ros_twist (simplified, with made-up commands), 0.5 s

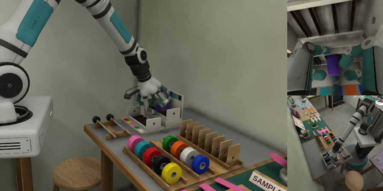R 584 297 64, 43 15 -89, 58 71 40, 59, tips 0 -32 145, 25 -8 109, 16 22 109, -31 44 148, -26 -9 108. Base. Camera 300 -808 448, 19 94 -28, 98 -18 4

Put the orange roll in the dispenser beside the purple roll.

twist: {linear: {x: -0.014, y: -0.050, z: 0.068}, angular: {x: -0.05, y: 0.15, z: -0.03}}
gripper: {position: 0.060}
thumb: {thumb_x: 0.000, thumb_y: 0.001, thumb_z: 0.001}
index: {index_x: 0.000, index_y: 0.000, index_z: 0.000}
middle: {middle_x: 0.000, middle_y: 0.000, middle_z: 0.000}
ring: {ring_x: -0.003, ring_y: 0.003, ring_z: -0.002}
little: {little_x: 0.000, little_y: 0.000, little_z: 0.000}
cmd_vel: {linear: {x: 0.000, y: 0.000}, angular: {z: 0.000}}
